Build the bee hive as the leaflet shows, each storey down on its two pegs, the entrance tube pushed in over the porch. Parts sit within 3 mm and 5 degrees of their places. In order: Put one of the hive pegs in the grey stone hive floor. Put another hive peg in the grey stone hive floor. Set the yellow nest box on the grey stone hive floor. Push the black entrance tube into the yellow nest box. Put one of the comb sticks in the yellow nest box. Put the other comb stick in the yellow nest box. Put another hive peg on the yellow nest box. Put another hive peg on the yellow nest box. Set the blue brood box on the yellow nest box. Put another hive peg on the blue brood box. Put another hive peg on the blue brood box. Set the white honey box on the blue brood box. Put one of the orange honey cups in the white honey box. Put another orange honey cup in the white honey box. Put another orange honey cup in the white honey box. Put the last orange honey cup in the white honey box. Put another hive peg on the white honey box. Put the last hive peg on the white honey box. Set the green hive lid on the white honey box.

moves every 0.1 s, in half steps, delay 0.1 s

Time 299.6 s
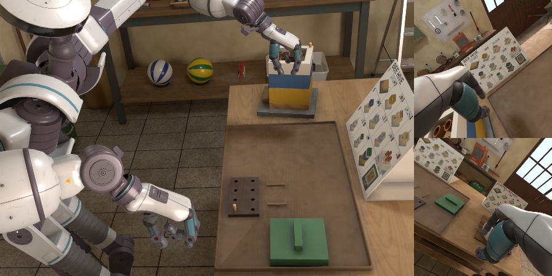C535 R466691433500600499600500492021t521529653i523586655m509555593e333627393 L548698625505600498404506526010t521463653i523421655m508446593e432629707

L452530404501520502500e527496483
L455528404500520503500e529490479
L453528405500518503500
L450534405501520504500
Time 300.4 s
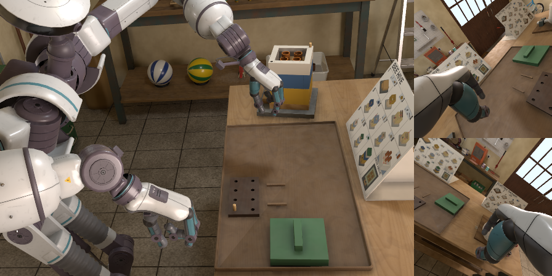C535 R466692433500600499600500492021t521529653i523586655m509555593e333627393 L527712583502600500415502553010t521463653i523421655m508446593e449629695

L453530405498516501500e548508457
L453532405498514501500e552506449
L453534405501514502500
L454532407501512502500
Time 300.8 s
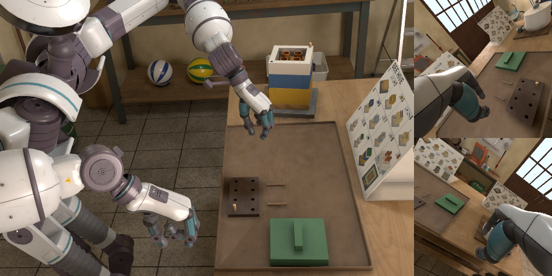C535 R466692433500600499600500492021t521529653i523586655m509555593e333627393 L516719562501600500422501562010t521463653i523421655m508446593e461630684

L454534407500512500500e553522441
L453534405498510501500e555522430
L453534405498508501500e554526425
L454536407500508500500e552530425
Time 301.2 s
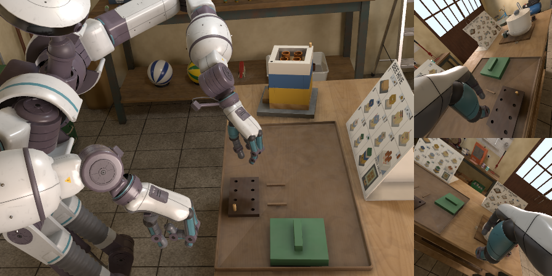C535 R466692433500600499600500492021t521529653i523586655m509555593e333627393 L506726542500600500426500568010t521463653i523421655m508446593e473635669

L457536410500508500500e548534423
L463540423500506500500e541536430
L469542441500506500500e530538443
L484538467e516534468
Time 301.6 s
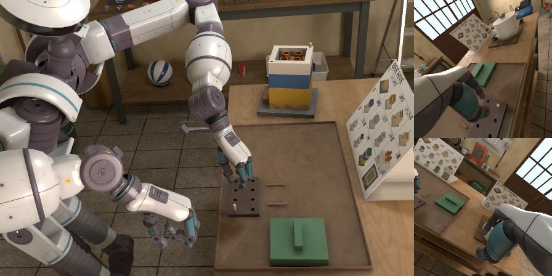C535 R466692433500600499600500492021t521529653i523586655m509555593e333627393 L498735525500600501430499572010t521463653i523421655m508446593e482642654

L495532489e507526490
L498520501
hold
L500498500
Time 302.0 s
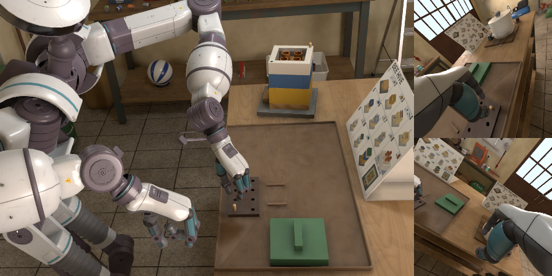C535 R466691433500600499600500492021t521529653i523586655m509555593e333627393 L497739524500600501430500572010t521463653i523421655m508446593e483646652

hold
hold
hold
hold
L501520502
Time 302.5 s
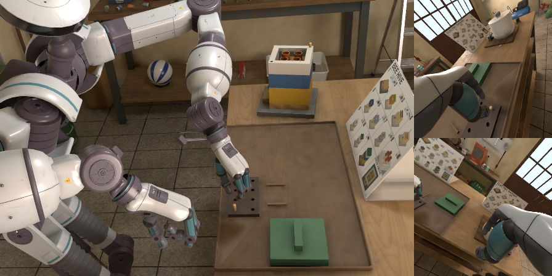C535 R466692433500600499600500492021t521529653i523586655m509555593e333627393 L497739523500600500430500572010t521463653i523421655m508446593e483646652

L500538500
L498548501
L500542500e502530499
L500534500e502522499
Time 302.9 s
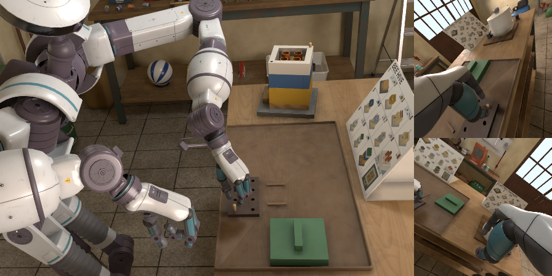C535 R466692433500600499600500492021t521529653i523586655m509555593e333627393 L497747524500600501430499572010t521463653i523421655m508446593e483653651

L500522500e500516500
L498512501e500510503
L500502500e500502503
Le500500503
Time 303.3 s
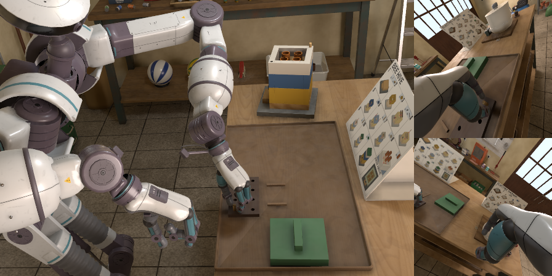C535 R466692433500600499600500492021t521529653i523586655m509555593e333627393 L497751524500600500431500572010t521463653i523421655m508446593e483655651

Lt500498500i500501500
Lt500495500i500504500
Lt500495500
Lt500495500i500505500
Lt500495500i501505500
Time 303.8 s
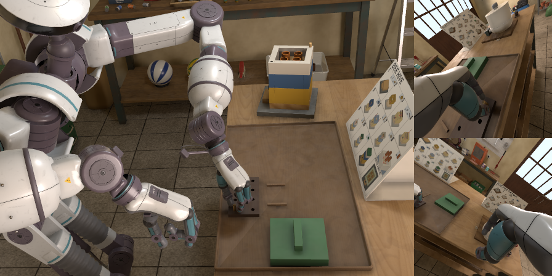C535 R466692433500600499600500492021t521529653i523586655m509555593e333627393 L497751523500600500430500572004t522459653i524424655m508445593e483655651

Lt500495500i501505500
Lt500495500i501505500
Lt500499500i500501500
Lt500495498i500504498m500500499
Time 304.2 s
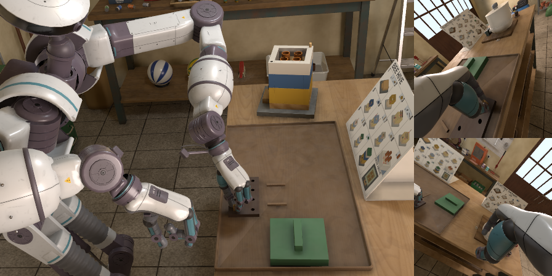C535 R466692433500600499600500492021t521529653i523586655m509555593e333627393 L497751523500600500430500572000t521455654i524428655m508445593e483655651

Lt501491497i501508497m500501496
Lt501489496i502510496
Lt501491497m500500496
Lt501490497i501510497m500500496
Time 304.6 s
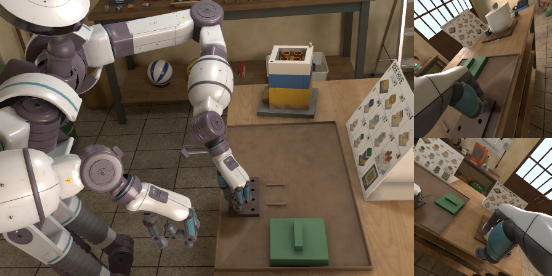C535 R466692433500600499600500492021t521529653i523586655m509555593e333627393 L497751524500600500430500572000t521454653i525429654m508446589e483655651

Li501510497m500500496
Lm500500496
L500498500
L500482500m500500496
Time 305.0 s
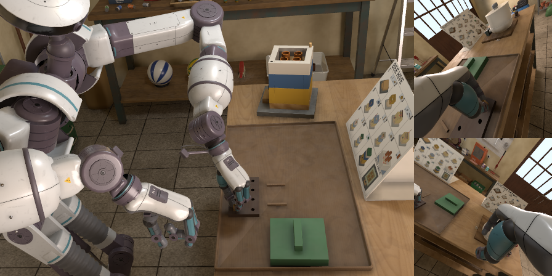C535 R466692433500600499600500492021t521529653i523586655m509555593e333627393 L497751524500600500430500572000t521454653i524429655m508446585e483655651

L502464506e497468510
L508454524500498500500m500500496e489458525
L513452548500496500500e478458548
L522452573498494501500t502490497m500499498e464456569
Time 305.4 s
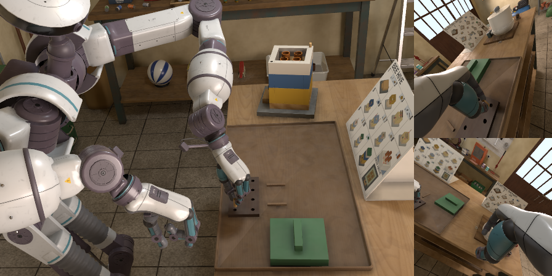C535 R466692432500600500600500492021t521529653i523586655m509555593e333627393 L498743527500600500430500571000t521454653i524429655m508446580e481648657

L526454590498492501500e453454581
L529452598500490500500
L529458598501490502500
L531456596501488502500e442462573
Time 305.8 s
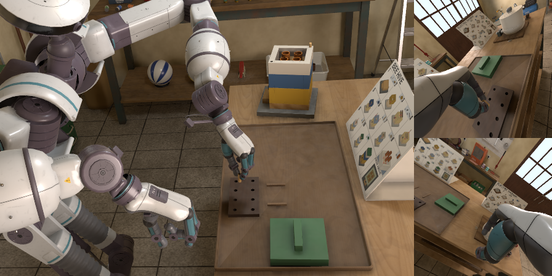C535 R466692433500600500600500492021t521529653i523586655m509555593e333627393 L504733547500600499425501566000t521454653i524429655m508445579e469639676

L531456596501486502500e440462567
L529456598501484502500e435468567
L529458598503482500500e436478565
L529458598502480499500e435478557
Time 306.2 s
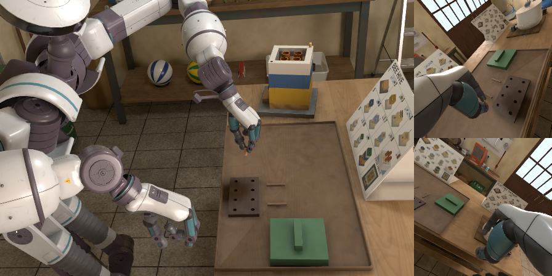C535 R466691433500600500600500492021t521529653i523586655m509555593e333627393 L511724568500600499418500558000t521454653i524429655m508445579e455633691

L529458598500480500500
L531456596501480502500
L529462598501478502500e439488545
L532458598502478499500
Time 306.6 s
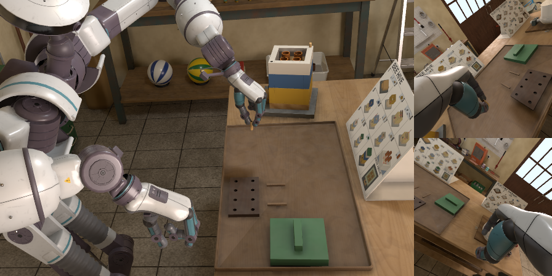C535 R466692433500600500600500492021t521529653i523586655m509555593e333627393 L517714589500600499410500545000t521454653i524429655m508445579e440630703

L531458599503478500500
L531456599503478500500
L532460598501480502500e448494528
L531462596500482500500e450498527
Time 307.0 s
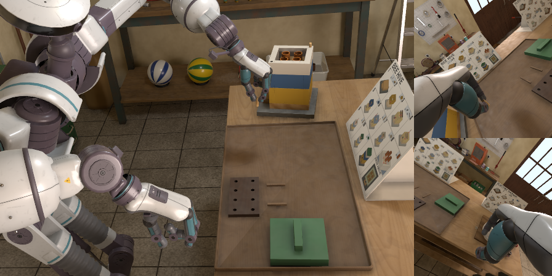C535 R466692433500600500600500492021t521529653i523586655m509555593e333627393 L524705611500600500404500529000t521454653i524429655m508445579e427630710

L532460598502482499500e453502524
L531462599503484500500e458504521
L529466600503486500500e463506517
L532466601502486499500e463506517
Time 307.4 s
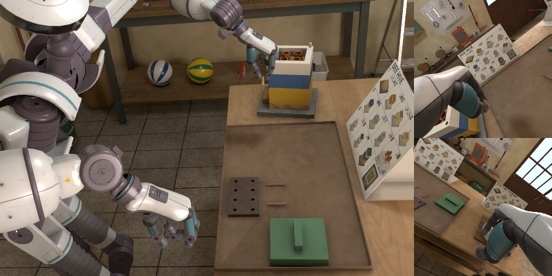C535 R466692433500600500600500492021t521529653i523586655m509555593e333627393 L531697633500600500401500517000t521454653i524429655m508445579e418631715

L532462601502488499500e471500511
L529472600501490502500e477504509
L529478598500492500500e479504508
L526496580502494499500e489508505
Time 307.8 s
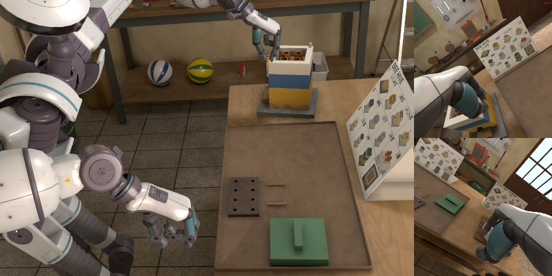C535 R466692433500600500600500492021t521529653i523586655m509555593e333627393 L537690655500600499400500509000t521454653i524429655m508445579e412632718

L519510560502494499500
L509524533
L503530510
L500518500
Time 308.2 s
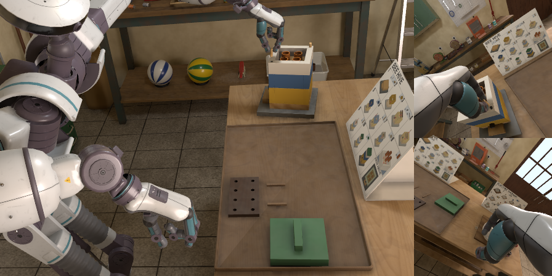C535 R466692433500600499600500492021t521529653i523586655m509555593e333627393 L541693666500600499400500505000t521454653i524429655m508445579e411634719

hold
L500500500
hold
hold
hold
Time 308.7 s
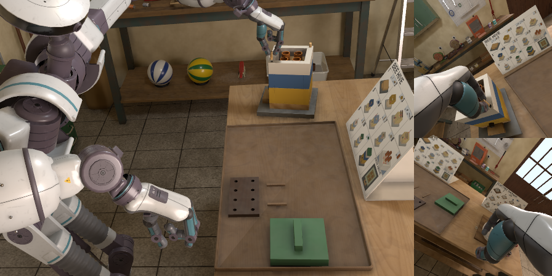C535 R466692433500600499600500492021t521529653i523586655m509555593e333627393 L541694666500600500400500505000t521454653i524429655m508445579e411634719

hold
L499502498500500497500
L499502498499500496500
L497502500498500497500
L498502501498500497500
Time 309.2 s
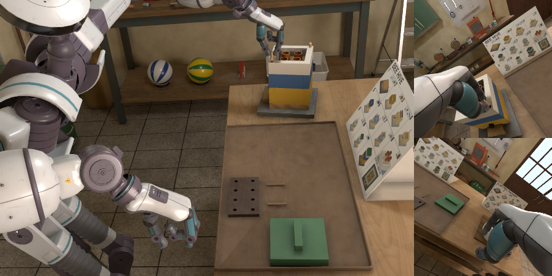C535 R466692433500600499600500492021t521529653i523586655m509555593e333627393 L541694666502600499400502505000t521454653i524429655m508445579e410635719

L498504501
L498504501499500496500
hold
L498502501498498497500
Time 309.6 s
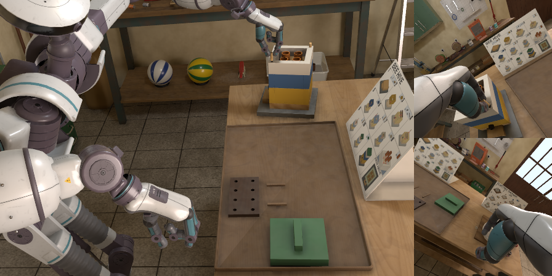C535 R466692433500600499600500492021t521529653i523586655m509555593e333627393 L540695666505600499400505505000t521454653i524429655m508445579e408636720

L499504498
L500508500499500498500t503490497m500499499
L500510500
L500512500
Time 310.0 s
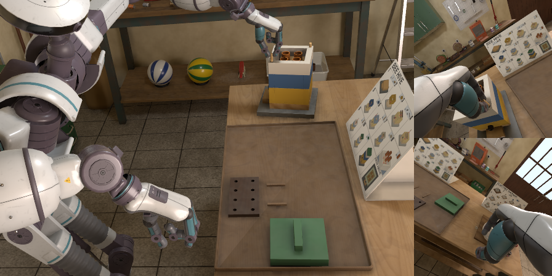C535 R466692433500600499600500492021t521529653i523586655m509555593e333627393 L540696666506600498400506505000t522454653i524429654m508444578e407637720

L499512498
L500510500
L500510500
L500510500
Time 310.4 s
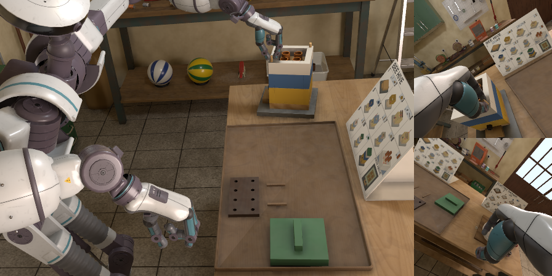C535 R466692433500600499600500492021t521529653i523586655m509555593e333627393 L540699666506600497400506505000t522454653i524429655m508444578e408638720

L500508500
L500504500
hold
hold
Lt501495499i501505499
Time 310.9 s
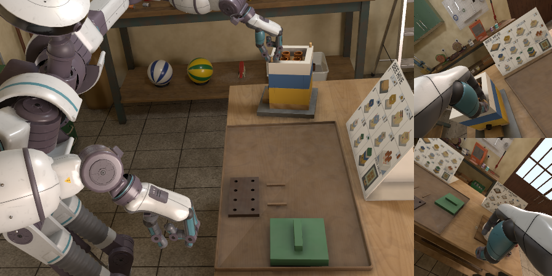C535 R466692433500600499600500492021t521529653i523586655m509555593e333627393 L540700666506600497400506505000t522454653i524429655m508444578e408638720

Lt500501500i500501500
Li500499500
hold
Lt501500500i500499500
Lt501501500i500499500
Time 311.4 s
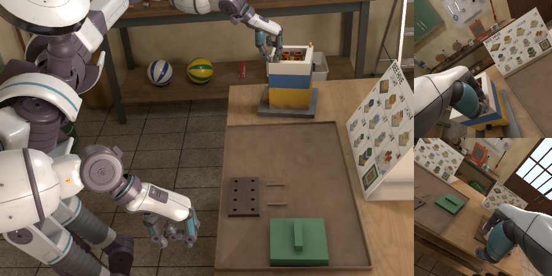C535 R466692433500600499600500492021t521529653i523586655m509555593e333627393 L540700666506600497400506505000t522456653i524428655m508444578e408638720

Lt500504500i499495500
Lt500505499
Lt500504500m500500501
Lt500502500i500499500m500500502
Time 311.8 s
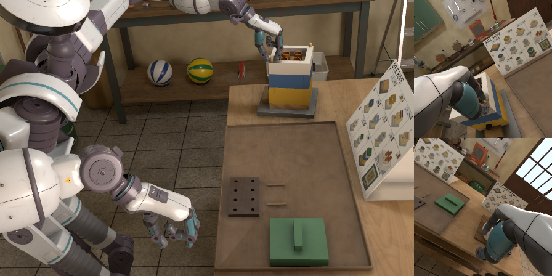C535 R466692433500600499600500492021t521529653i523586655m509555593e333627393 L540700666506600497400506505005t522460653i524423655m508444578e408638720

L500492500m500501509
L500480500m500501506
L500464500m500501509e498482497
L500452500m500501506
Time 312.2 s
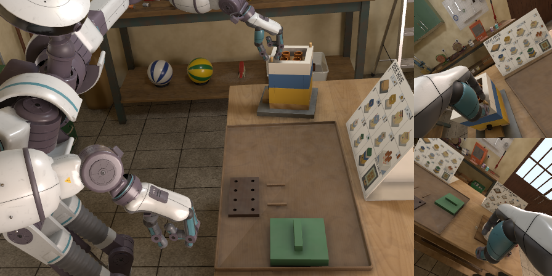C535 R466692433500600499600500492021t521529653i523586655m509555593e333627393 L540697666506600497400506505006t522461653i524423655m509445585e407637720

L500452497m500500506
L502466499
L503480500m500500502
L501492502
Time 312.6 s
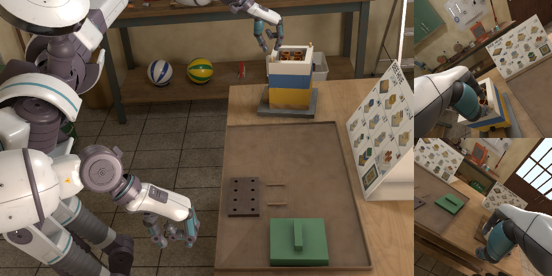C535 R466692433500600499600500492021t521529653i523586655m509555593e333627393 L540688666506600497400506505006t522461653i524423655m509445592e407635720

hold
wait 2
Lt499502501i500497501m500500502
Lt499513503i500484503m499499514
L500500500t499531503i499468502m498488538
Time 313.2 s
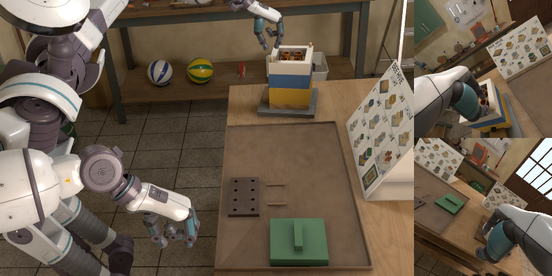C535 R466692433500600499600500492021t521529653i523586655m509555593e333627393 L540688666506600497400506505008t522462654i524421655m509446594e407635720

Lt500544499i503459499m497453555
Lt501537497i506465496m498428546
Lt501525495i507478496m499437523
Li504490498m500470504
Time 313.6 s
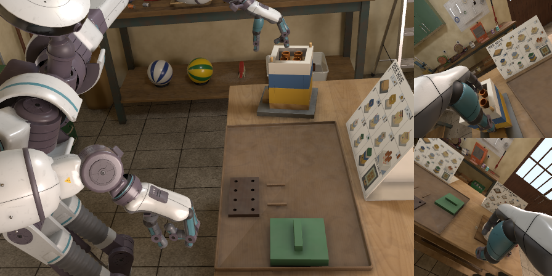C535 R466692433500600499600500492021t521529653i523586655m509555593e333627393 L540688666506600497400506505102t521506654i527377655m505391654e407635720

Lm500488499
hold
Lm500496500
L500500497t500493502i500502501m500502500
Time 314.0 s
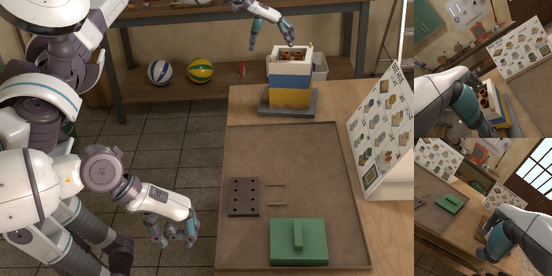C535 R466692433500600499600500492021t521529653i523586655m509555593e333627393 L540688666506600497400506505119t522514652i530372654m505370655e407635720

L500500483t500489502i500505501m500506500
L500500463t500487501i500508500m500509500
L501502437t500488500i500509500m500510500
L500504416t499490500i500510500m500511500e539478482
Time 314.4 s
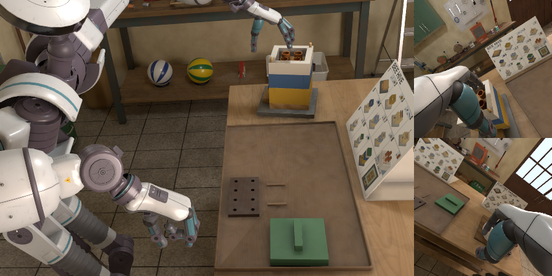C535 R466691433500600499600500492021t521529653i523586655m509555593e333627393 L540688660506600497400506505103t522501653i530379655m505377655e410634719

L502506402t499490500i500510500m500511500e549474476
L500508396t500489500i500511500m500511500e556476471
L499514394501502502500t500488500i500510500m500511500e558472467
L499520397t500489500i500510500m500511500e563478464
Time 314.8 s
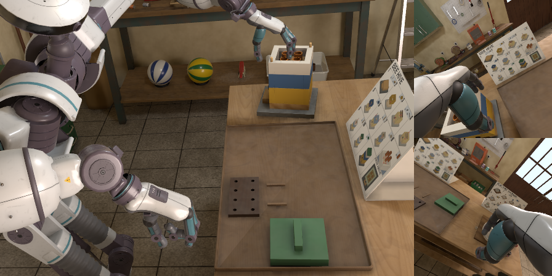C535 R466692433500600499600500492021t521529653i523586655m509555593e333627393 L540689639506600498400506505077t521489653i530392655m506391655e422627713

L502516397t500490500i500510500m500511500e563484464
L502514397t500492500i500511500m500511500e565480457
L499528397t500492500i500511500m500512500e567482453
L500526396500502503500t500492500i500511500m500512500e569488449
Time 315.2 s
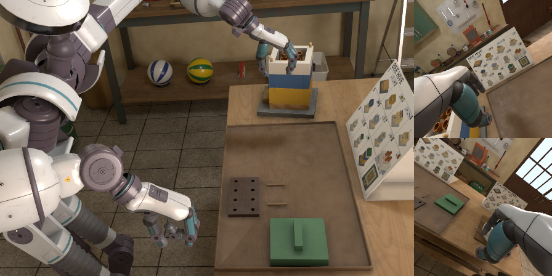C535 R466692433500600499600500492021t521529653i523586655m509555593e333627393 L540694616505600498400505505052t521477653i530405655m506405655e437624703

L500520396t500492500i500506500m500505500e569486445
L500524398t500498500i500505500m500505500e568486440
L500524398t500497500e569490435
L500528398501502502500t500498499i500504499e569498432
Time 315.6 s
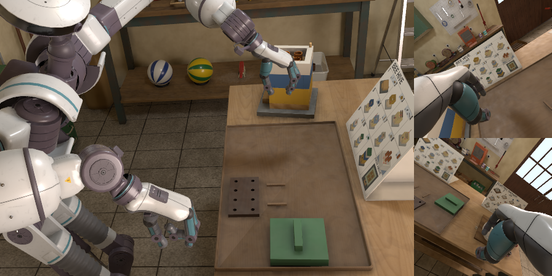C535 R466692433500600499600500492021t521529653i523586655m509555593e333627393 L540699594504600498400504506036t521470653i530414655m506414655e452621690

L502524397t500499500i500501500e567498429
L499528397t500499500e564500425
L502522397500502500500e561502421
L498530400e558508420
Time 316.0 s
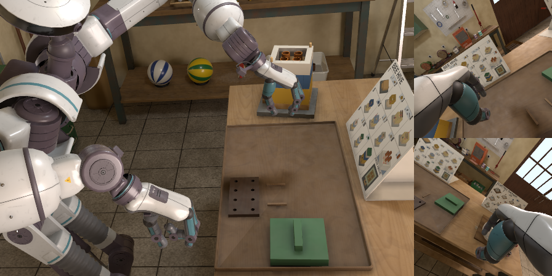C535 R466691433500600499600500492021t521529653i523586655m509555593e333627393 L540705571503600499400503507032t521469653i529416655m506415655e466621673

L498528400e554508418
L500526398500500500500e552510412
L499530397501502502500e549516412
L502526397e544514408
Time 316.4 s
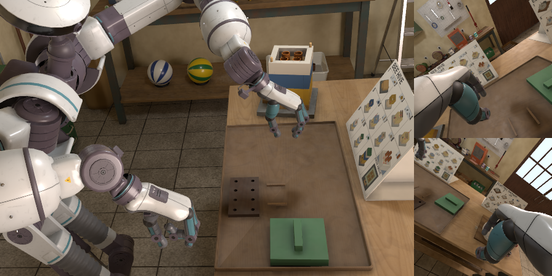C535 R466691433500600499600500492021t521529653i523586655m509555593e333627393 L540711549501600500400501508032t521468653i529416655m506415655e478623654

L500528398e540518409
L500528398500502500500e535522410
L498530400e531524408
L499530401e526520407
